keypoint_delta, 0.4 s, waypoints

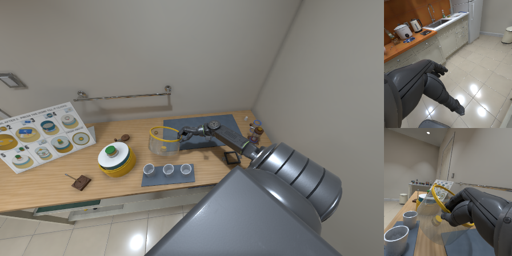R -67 577 417, -66 65 -38, -75 -52 42, 0, tips 14 33 103, 19 45 105, 5 41 103, -9 36 47, -18 35 42. L -461 438 -90, -39 91 15, 24 -5 97, 81, tips 13 10 103, 18 -89 104, 3 -90 105, -11 -90 102, -24 -88 86. Base. Head -40 49. Camera 750, 0 75 66, 100 0 0

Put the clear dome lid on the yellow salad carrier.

R501498502499497498499498499t501537475i494476485m499487492r500500500l500500500 L500500500t500500500 B500500500
